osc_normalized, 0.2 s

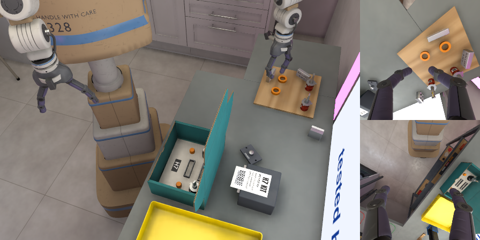R 343 -51 338, 0 0 -100, 0 100 0, 126, tips 0 -74 146, 0 74 147. L 169 655 119, 13 -2 -99, -38 92 -7, 35, tips 0 26 146, 0 -25 146. Base. Camera 950 209 985, -60 4 -80, 17 98 -7

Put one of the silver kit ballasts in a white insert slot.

[0.000, 0.000, 0.000, 0.000, 0.000, 0.000, -1.00, 0.000, 0.000, 0.000, 0.000, 0.000, 0.000, -0.095, 0.292, -0.030, 0.043, 0.054, 0.022, 0.44, 0.000, 0.000, 0.000, 0.000, 0.000, 0.000, 0.000, 0.000, 0.000]
